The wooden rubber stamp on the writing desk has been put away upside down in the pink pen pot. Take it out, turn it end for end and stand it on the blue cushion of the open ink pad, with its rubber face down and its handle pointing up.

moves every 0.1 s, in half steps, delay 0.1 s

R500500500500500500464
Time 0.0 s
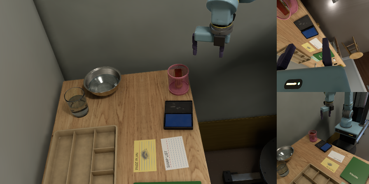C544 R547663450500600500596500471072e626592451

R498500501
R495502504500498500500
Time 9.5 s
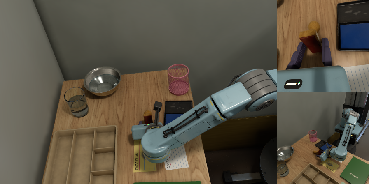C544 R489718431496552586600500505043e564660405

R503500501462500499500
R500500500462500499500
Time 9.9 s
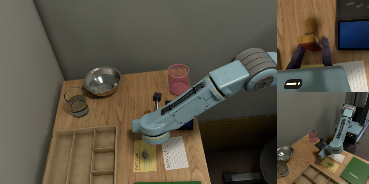C544 R490717431496573568600500505043e564649415

R501498502462502499500
R500498500461500497500
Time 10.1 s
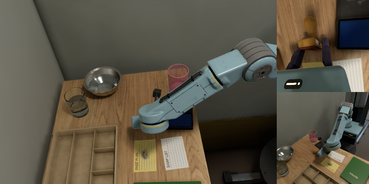C544 R490717432497582557600500505043e564645420

R498498501461500497500
R498498501462500499500
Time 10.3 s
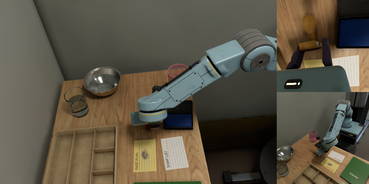C544 R490717431498590544600500505043e564641426

R501498502460500499500
R501496502462500499500
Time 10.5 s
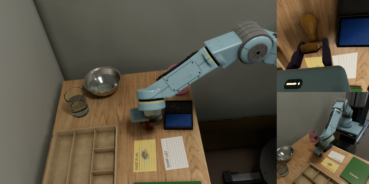C544 R490717432498595531600500505043e564639433

R501496502462502499500
R500496500462502499500
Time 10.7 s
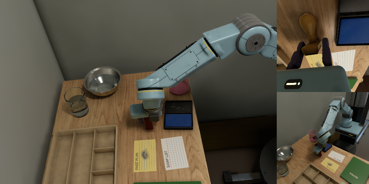C544 R490716432499599517600500505043e564637440

R501496502462500499500
R498498501461500497500
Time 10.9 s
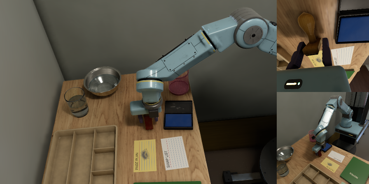C544 R490716432500600502600500505043e564636446

R500498500461500497500
R501500502462500499500
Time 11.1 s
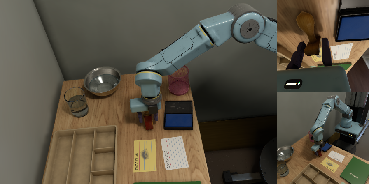C544 R490715432501599488600500505043e564636453

R501500502462500499500
R500500500462500499500
